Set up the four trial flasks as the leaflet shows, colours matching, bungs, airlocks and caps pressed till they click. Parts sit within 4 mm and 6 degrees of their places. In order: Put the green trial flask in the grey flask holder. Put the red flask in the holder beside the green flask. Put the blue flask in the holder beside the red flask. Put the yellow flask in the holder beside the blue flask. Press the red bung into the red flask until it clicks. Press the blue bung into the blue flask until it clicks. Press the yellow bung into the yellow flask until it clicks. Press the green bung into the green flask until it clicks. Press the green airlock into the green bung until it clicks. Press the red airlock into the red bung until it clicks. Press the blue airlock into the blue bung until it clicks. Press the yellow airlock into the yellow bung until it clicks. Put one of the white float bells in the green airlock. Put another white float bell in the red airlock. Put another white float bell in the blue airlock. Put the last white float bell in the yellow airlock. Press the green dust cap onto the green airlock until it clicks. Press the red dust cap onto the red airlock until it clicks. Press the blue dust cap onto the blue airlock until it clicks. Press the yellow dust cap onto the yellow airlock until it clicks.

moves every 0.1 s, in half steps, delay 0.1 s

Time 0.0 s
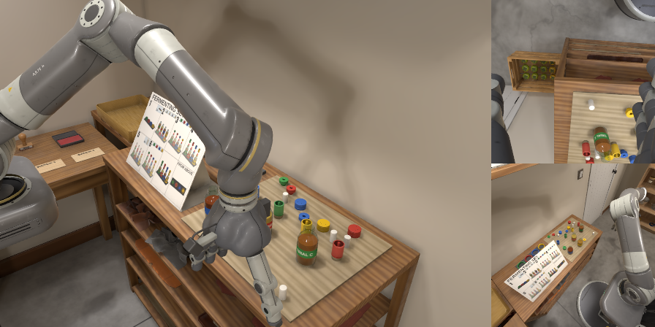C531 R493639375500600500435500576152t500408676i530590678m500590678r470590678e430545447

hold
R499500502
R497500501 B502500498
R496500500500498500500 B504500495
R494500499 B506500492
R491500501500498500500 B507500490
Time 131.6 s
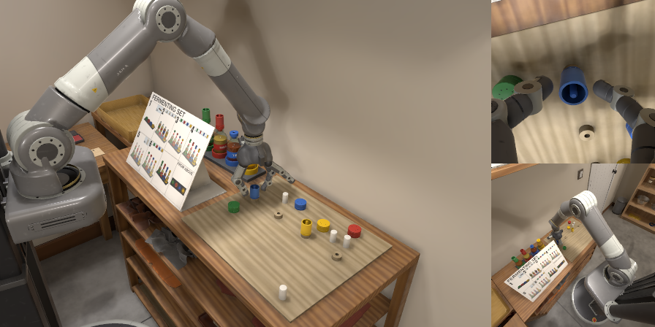C531 R503689526503600501591496541044t500466676i530622659m500533678r470625657e445546490

Rt500504500m500493500
Rt500509497i500501499m500488496r500497502
Rt500521492i500498501m500470487r500494505
Rt500532485i500495504m500456476r500492506
Rt500532485i500493505m500455475r500492506
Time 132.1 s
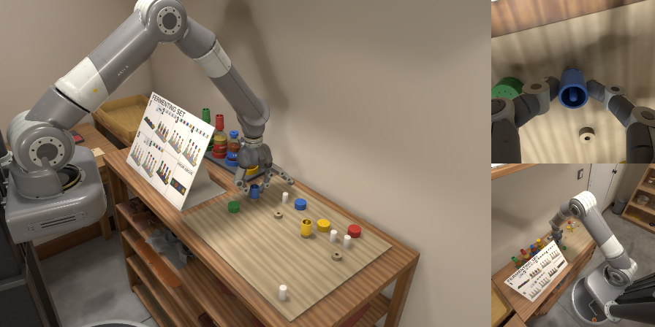C531 R503690526504600501591496541025t500474675i530620661m500523677r470622659e445547490

Ri500494504r500492506
R500496500t500530486i500496503r500492505
R500474500r500492505
R500448500i500502499m500455476r500492505
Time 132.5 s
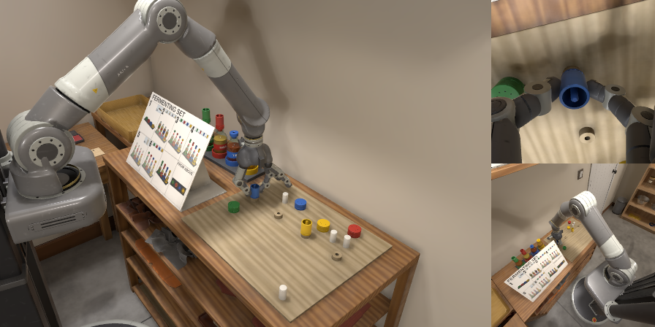C531 R503690526504600501591496541024t500476675i530607671m500523677r470612666e445547490

R500422502
R497406504r500494504
R496398512r500493504
R495402521500502500500i500499500r500493504
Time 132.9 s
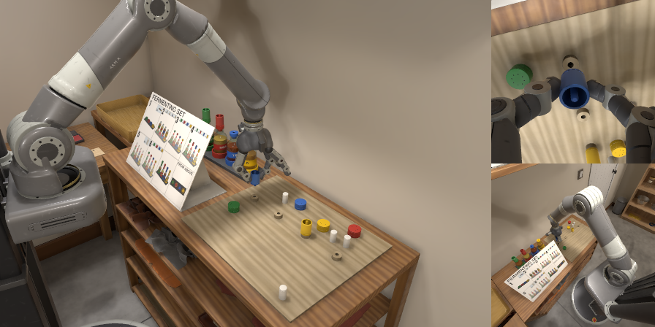C531 R503674527504600502591496541024t500476675i530608670m500523677r470604671e439538486

R489420545500508500500r500493504
R481440570500516502500i500498501m500456476r500495503
R477462587498522502500i500495503
R471476595498526502500i500494503
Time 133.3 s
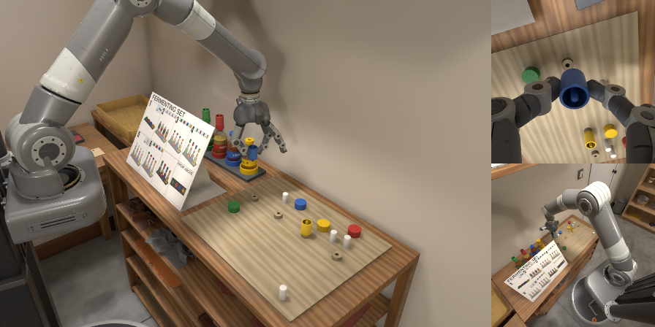C531 R500656536504600502594495535024t500476675i530607671m500523677r470596676e431532486

R469484598500530500500
R469486598500532500500i500497502
R467488598500530500500i500496502
R467490596500530500500
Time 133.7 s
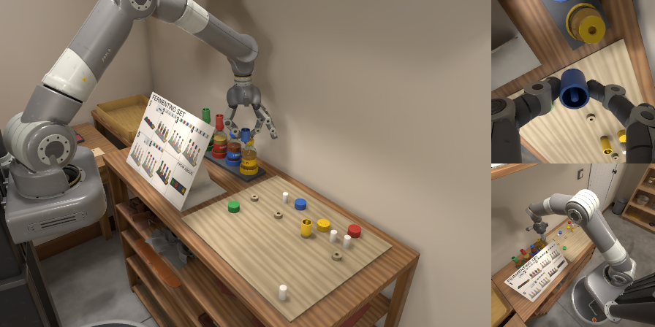C531 R494651558504600500599496512024t500476675i530601674m500523677r470595677e427537498

R466492594502526500500i500499500
R468494590502522498500i500499500
R475504569500512498500i500498501
R483514546
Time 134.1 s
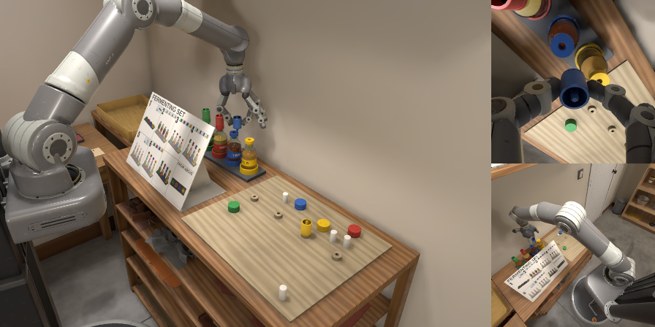C531 R486649579504600499600496491024t500476675i530598675m500523677r470595677e423545509

R493510521502500500500
R499502504
hold
R500500500
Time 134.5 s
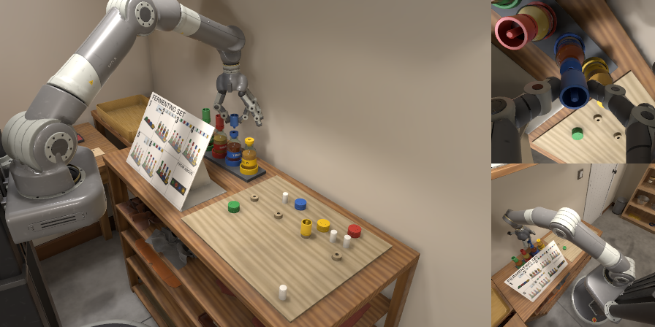C531 R484651585504600499599496490024t500476675i530596676m500523677r470595677e423549513

hold
R500504500
R498508498
R498512498
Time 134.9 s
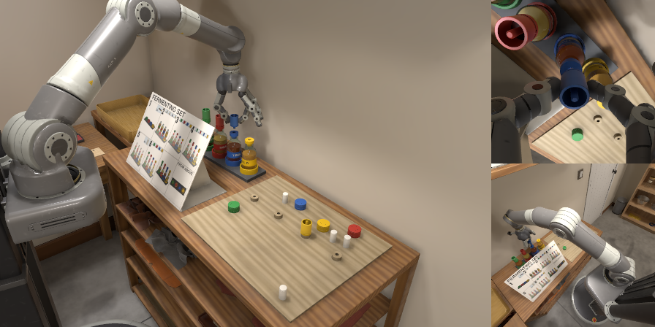C531 R484652585504600500599496490024t500476675i530596676m500523677r470595677e423549513

R498510498
R498510498
R500510500
R500512500
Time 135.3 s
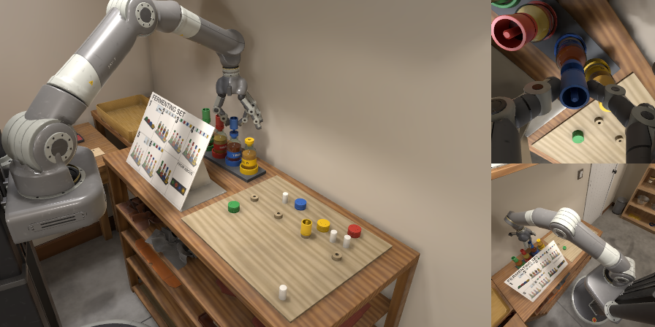C531 R483654585504600500599496490024t500476675i530596676m500523677r470595677e423550513

R500510500
R500510500
R500510500
R500510498
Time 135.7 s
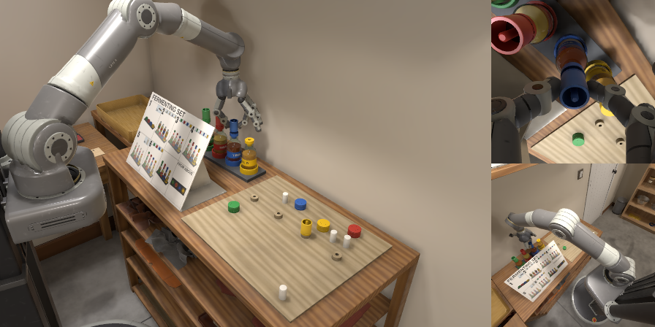C531 R483657585504600500599496490024t500476675i530596676m500523677r470595677e423551514

R500510498
R500510500
R500512500
R500516500
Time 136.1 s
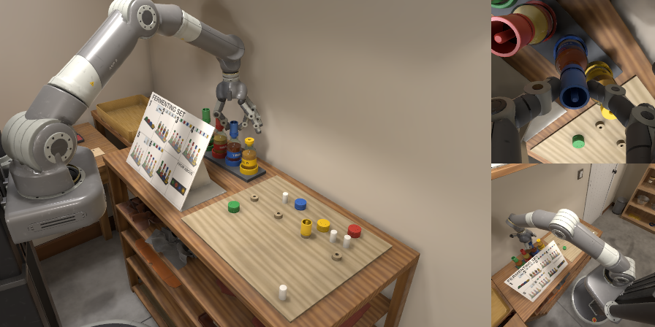C531 R484658585504600500599496490024t500476675i530596676m500523677r470595677e423551514

R500520500i500499500m500454475
R500524498
R500528498t500530486m500453474
R502502500
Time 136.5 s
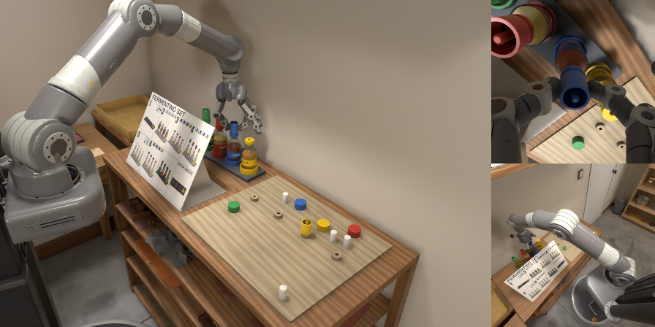C531 R483659585505600500599495490023t500477674i530594676m500523677r470595677e423552514

hold
hold
hold
R500504500
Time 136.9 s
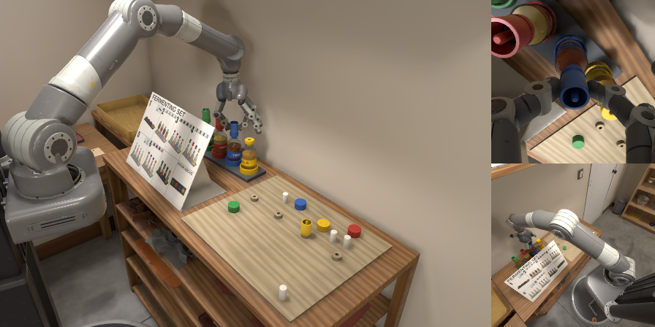C531 R484659585504600500599496490023t500476675i530595676m500523677r470595677e423552514

hold
R500502498t500522491m500465484
R500500498t500507498m500489497
R500500498500498500500t500499500m500501500
R500500500t500498500m500502500
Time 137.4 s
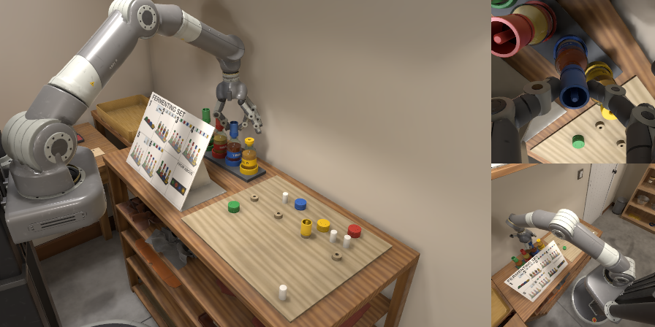C531 R484658585504600500599496490025t500475675i530595676m500524677r470595677e423551514

R500500500t500497500m500502500
Rt500496500i500502499m500503500r500502499
Rt500491500i500515492m500508500r500515491
Ri500517491m500507500r500517491
R500488500t500493501i500519488m500506501r500516490
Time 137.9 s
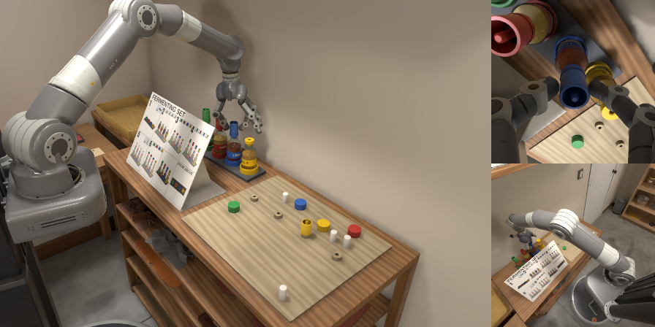C531 R483659585504600500599496491035t500470675i530598675m500529677r470598675e423551514

R500464500i500516489r500515489
R505446491i500513490r500512490
R514442472r500510492
R528460448500502502500i500503497
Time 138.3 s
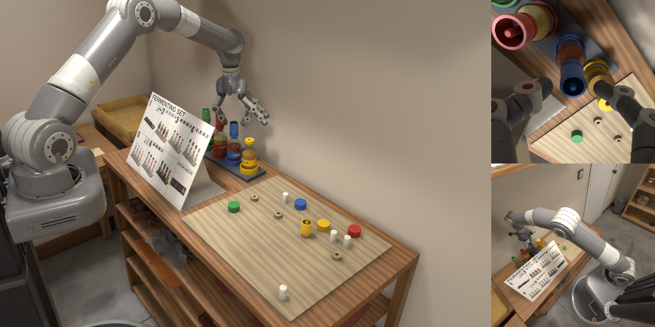C531 R484652585505600500599495491047t500464676i530621660m500534678r470619662e422548512

R539490427500504502500i500503497r500503498
R545514416500506500500
R547522414498508500500i500504496
R548522412498508500500
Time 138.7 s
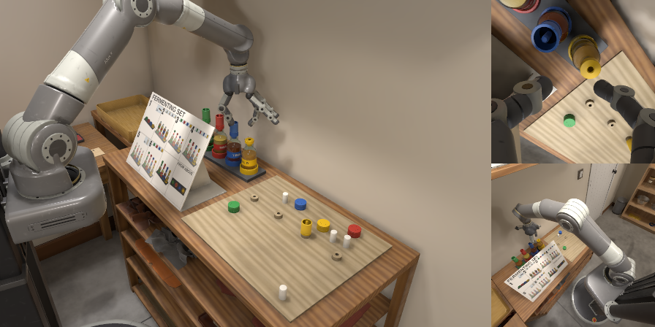C531 R492648570504600500599496488047t500464676i530622660m500535678r470625657e425541505

R548522412500508500500
R548522412500510500500i500503497
R545524414500510500500
R545524414500508500500
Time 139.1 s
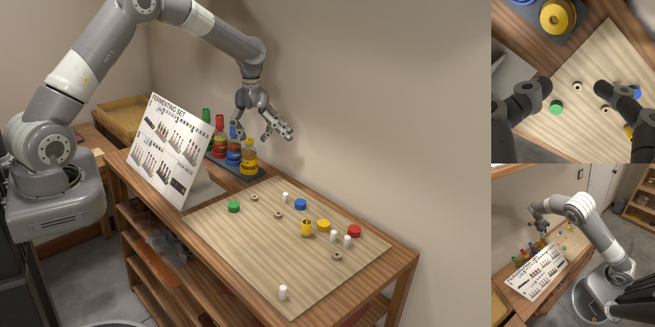C531 R503653550504600499598496481047t500464676i530621660m500535678r470625657e430539498

R547522414500508500500
R547522414500510500500i500503497
R548522412498510500500
R548522412500510500500
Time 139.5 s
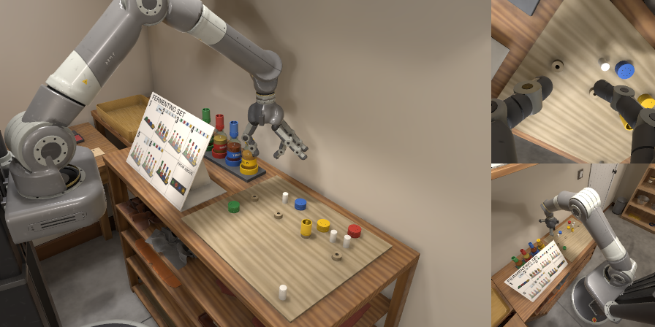C531 R513659531504600499597496475047t500464676i530621661m500535678r470625657e436539491

R545524414500508500500i500503497
R546524412500508500500
R547522414500508500500i500503497
R547522414500508500500i500503497
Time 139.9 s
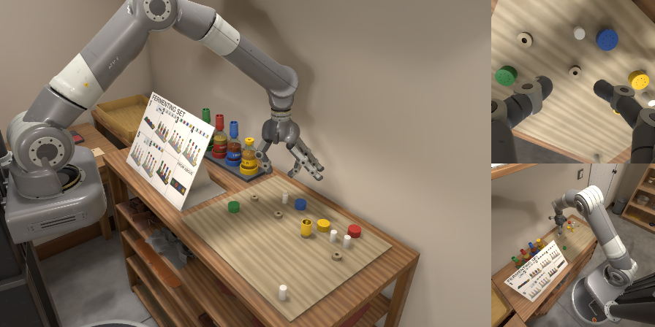C531 R524664511503600499595496468047t500464676i530619662m500535678r470625657e443541484

R546524412500508500500i500506495
R547524414500506498500
R545524416498504498500i500508493
R537526429i500503497
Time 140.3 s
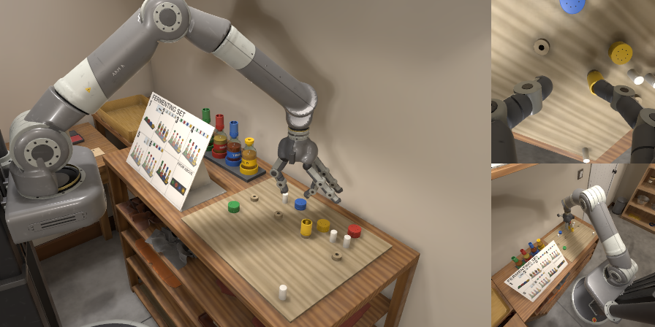C531 R534669492503600499593496463047t500464676i530622660m500535678r470625657e451545477

R528528450500502500500
R517524470
hold
hold
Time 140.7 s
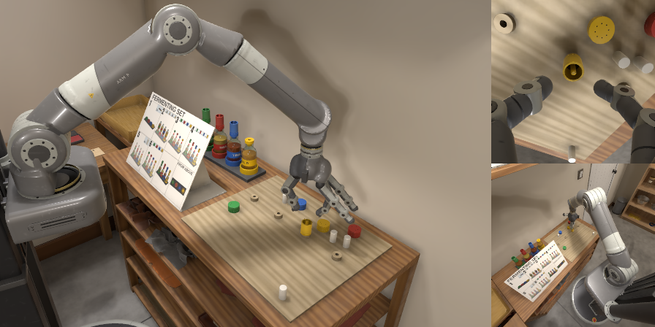C531 R541675479503600499592497462047t500464676i530624657m500535678r470625657e458550472

hold
hold
R500524500
R500544500
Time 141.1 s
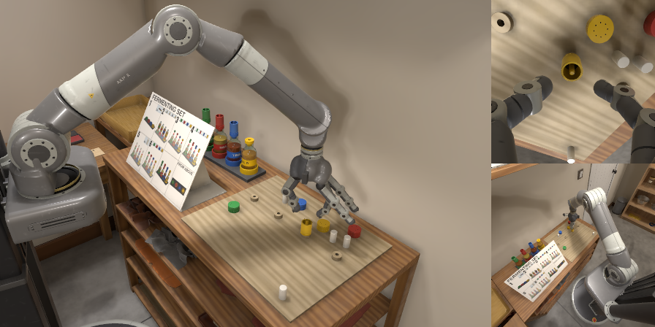C531 R541675479503600498592496462047t500464676i530624657m500535678r470625657e458550472

R500552500
R500548500
R498538500
R500528500500500498500t500505500m500495500
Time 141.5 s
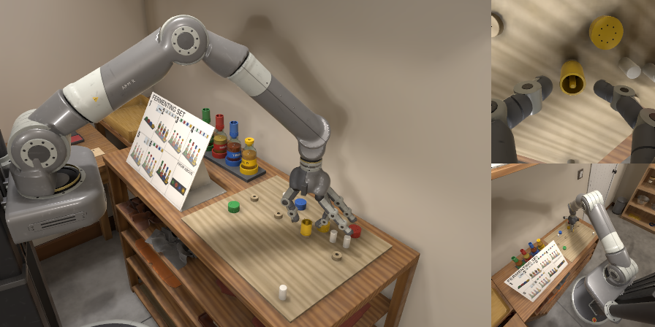C531 R541686479503600498592497462047t500464676i530624657m500535678r470625657e461556473

R500518500t500512500m500488500
R500510500t500512500m500488500
R500504500t500504499m500494499
Rt500514495i500495504m500479492r500497502
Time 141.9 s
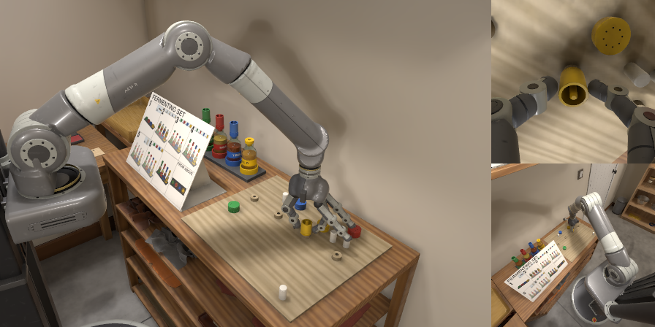C531 R541690479504600498592496462030t500472676i530624657m500526678r470625657e462558473

Rt500524490i500493506m500464483r500494505
Rt500532485i500492506m500455475r500492506
Rt500532485i500492506m500454474r500492506
Rt500532485i500492506r500492506
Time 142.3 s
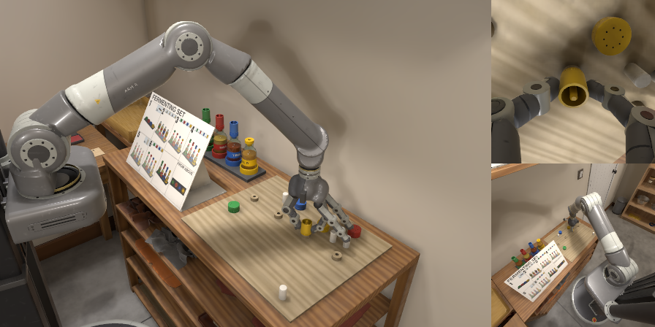C531 R541690479504600498592496462025t500475675i530618662m500523677r470619661e462558473

R500496500i500492505r500492505
R500474500i500492505r500492505
R497452506t500531486i500492505r500492505
R485444532i500492505r500492505
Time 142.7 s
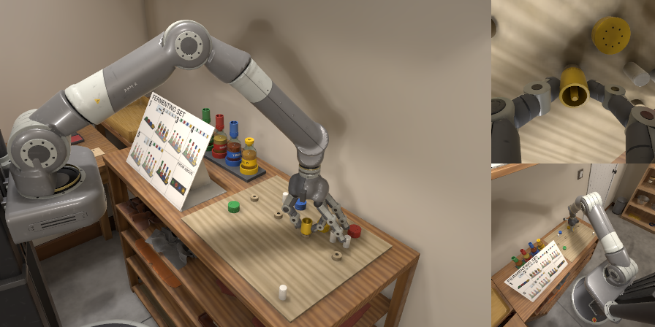C531 R541688479504600498592496462024t500475675i530608669m500523677r470609668e462557473

R471448560500498500500i500492505r500492505
R464456579500496500500i500491504r500491504
R459464585500496502500
R459468587500494502500i500495502r500495502
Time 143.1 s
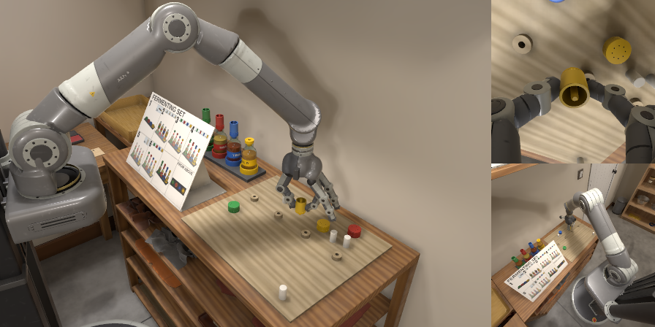C531 R535677491504600499593495463024t500476675i530599674m500523677r470600674e454549478

R459470587500494500500
R459468587500494500500
R461468587500494502500
R461468587500494502500
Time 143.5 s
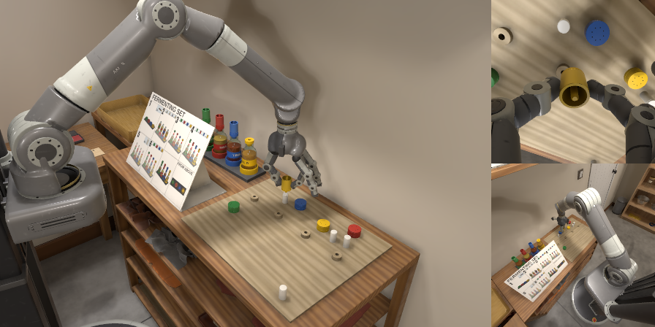C531 R526670511504600499594495467024t500476675i530594676m500523677r470595676e446544486

R459470587500494500500
R459468587500494500500
R459468587500494500500
R461470587500494502500
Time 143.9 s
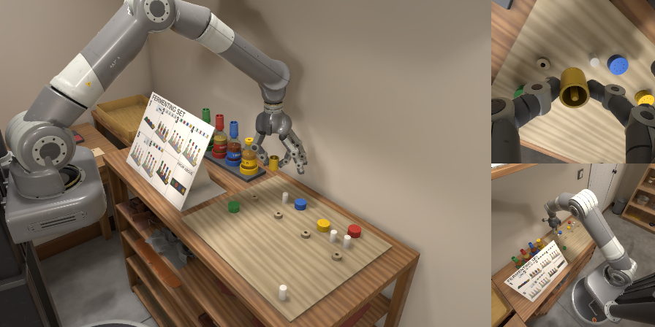C531 R517662530504600499596496471024t500476675i530594676m500523677r470595676e439542493

R459470587500494502500
R459470587500494500500
R459468587500496500500
R461470585500496500500
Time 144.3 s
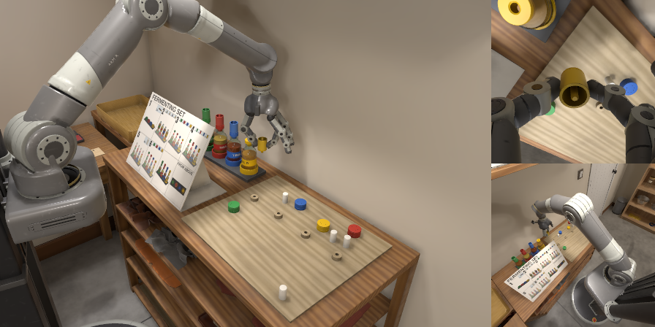C531 R508656550504600499597496476024t500476675i530594676m500523677r470595676e432543499

R463476581
R470490564
R480502541
R491504521502498500500
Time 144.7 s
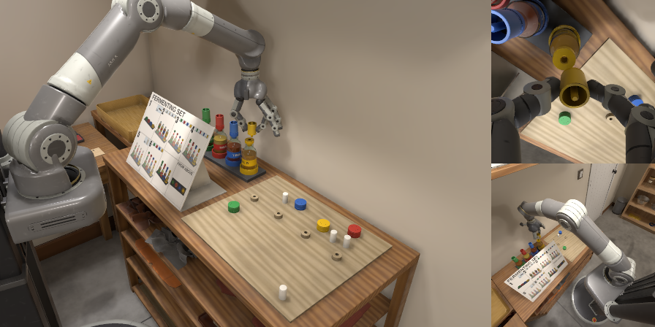C531 R500651567504600498597496477024t500476675i530594676m500523677r470595676e428546506

hold
hold
hold
R500502500
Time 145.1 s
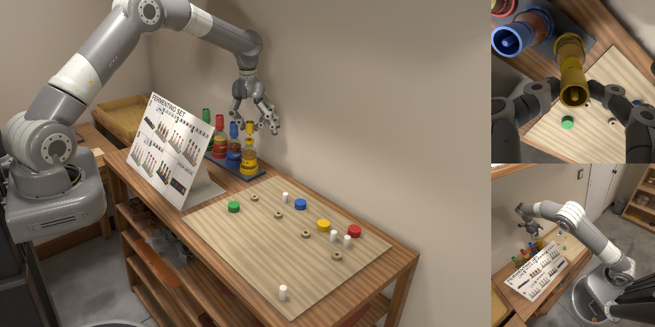C531 R498651570504600499597496478024t500476675i530594676m500523677r470595676e428547507

R500506498
R500508498
R498510498
R498510498
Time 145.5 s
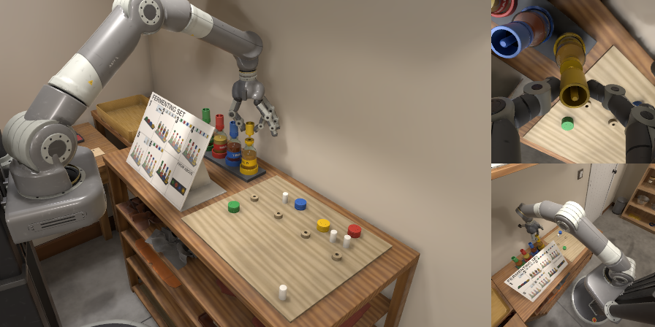C531 R498653570504600499597496478024t500476675i530594676m500523677r470595676e428547507

R500510498
R500512498
R500512500
R500510500
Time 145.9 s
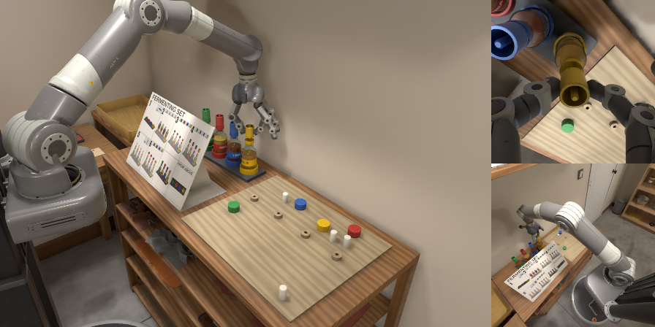C531 R498655569504600499597496478024t500476675i530594676m500523677r470595676e429548508

R500510500
R500510500
R500512500
R500512498
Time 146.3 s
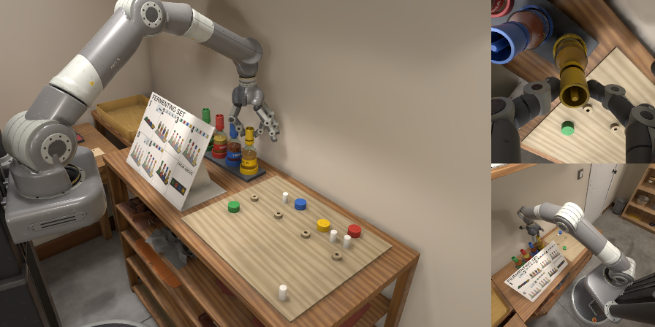C531 R498658570504600499597496478024t500476675i530594676m500523677r470595676e429549508

R500510498
R500512498
R500518498
R500522498
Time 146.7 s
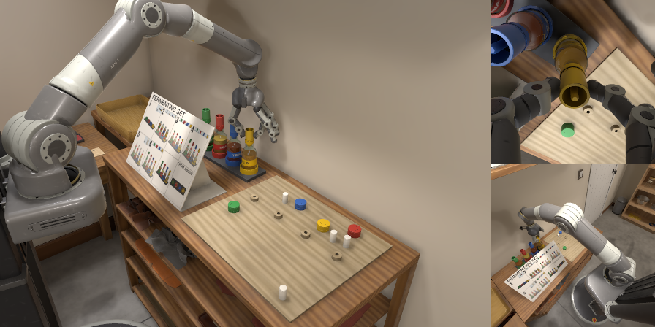C531 R498659570504600500597496478024t500476675i530594676m500523677r470595676e429549509

R500526498
R502502502500500500500
R502502498t500531485m500453473
hold
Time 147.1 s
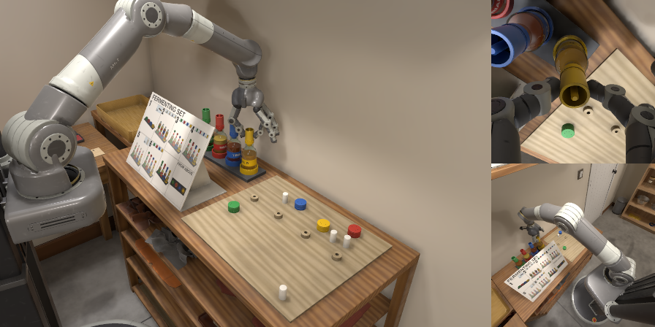C531 R498659570504600500597496478024t500476675i530594676m500523677r470595676e429549509

hold
R500504500
hold
Rt500530486m500455475
R500502498498500502500t500515495m500476491
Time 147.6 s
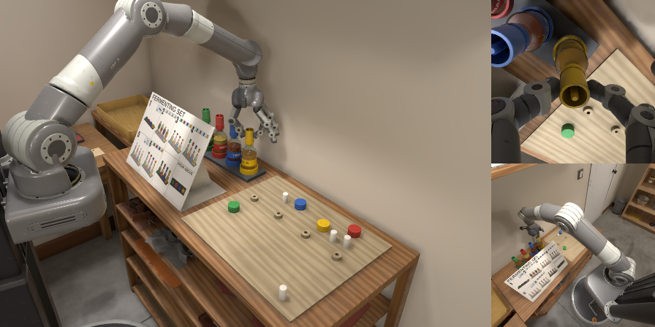C531 R498659570504600500597496478024t500476674i530594676m500523677r470595676e429549508

R501500496498498502500t500499500m500499500
R502500498t500498500m500501500
R500500498t500497500m500502500
Rt500497500m500503500
